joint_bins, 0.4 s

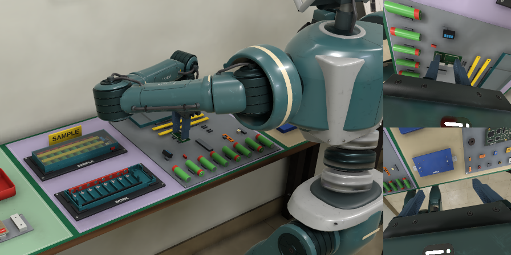R joints -10 112 20 131 -68 83 -134, 312 -314 241, 0 0 -100, 0 -100 0, 110. L joints 74 46 -88 116 -105 86 160, 387 160 63, 0 -1 -100, 100 -1 0, 32. Torso joints 391. Base. Camera -739 1025 934, 67 -54 -52, -60 -80 5

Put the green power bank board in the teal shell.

128 128 128 128 128 128 128 255 124 198 124 154 128 111 86 3 128 128 128 128
